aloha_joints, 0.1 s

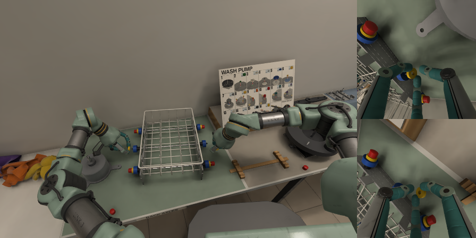R joints 93 22 -102 107 -133 81 53, 522 -17 921, 32 16 -93, -91 -23 -35, 18, tips 0 -14 144, 17 7 146, -17 7 145. L joints 66 54 -55 61 -122 115 57, 547 415 908, 0 -44 -90, -2 90 -44, 19, tips 0 15 145, 18 -8 146, -16 -7 145. Torso joints 365. Base. Camera 42 176 1571, 72 -3 -69, -6 -100 -2
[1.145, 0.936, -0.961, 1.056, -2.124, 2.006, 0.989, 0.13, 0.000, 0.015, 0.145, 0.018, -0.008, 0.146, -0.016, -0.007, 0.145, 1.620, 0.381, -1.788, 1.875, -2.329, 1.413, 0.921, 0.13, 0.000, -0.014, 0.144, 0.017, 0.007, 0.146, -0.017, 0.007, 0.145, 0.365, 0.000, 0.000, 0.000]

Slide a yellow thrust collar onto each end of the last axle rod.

[1.144, 0.937, -0.960, 1.060, -2.124, 2.006, 0.992, 0.03, 0.000, 0.016, 0.145, 0.012, -0.007, 0.144, -0.011, -0.006, 0.143, 1.606, 0.298, -1.712, 1.642, -2.168, 1.633, 1.171, 0.02, 0.000, -0.015, 0.145, 0.011, 0.006, 0.143, -0.011, 0.006, 0.143, 0.365, 0.000, 0.000, 0.000]
